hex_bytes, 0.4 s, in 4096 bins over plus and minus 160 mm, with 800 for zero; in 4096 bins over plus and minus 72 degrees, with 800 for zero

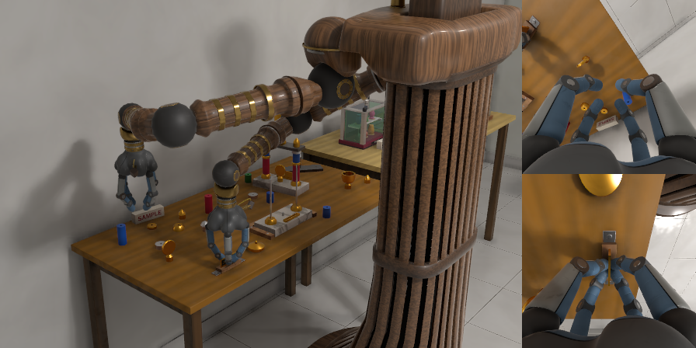R -110 958 1769, 0 100 0, 7 0 -100, 7, tips 0 -13 179, 15 1 179, 1 14 179, -13 0 179. L -390 795 1828, 0 100 0, -59 0 -80, 41, tips 0 30 179, 30 0 178, 0 -30 179, -30 0 179. Base. Camera 1713, 0 36 93, 100 1 0

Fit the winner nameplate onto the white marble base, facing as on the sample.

82E7CD5EC800800800FFF8008207F27DC7E97E68037E27ED8278077F17E370E753800800800CA3800800800800800800800800800800800800800800800
